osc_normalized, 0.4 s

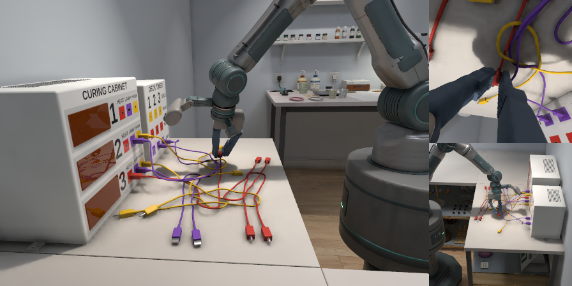R 527 206 40, 27 -27 -92, 85 51 10, 12. Base. Camera 164 904 314, 45 -84 -30, -88 -47 -3

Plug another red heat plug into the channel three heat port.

[0.009, -0.006, 0.093, -0.003, 0.004, 0.014, 1.00, 0.000, 0.000, 0.000]
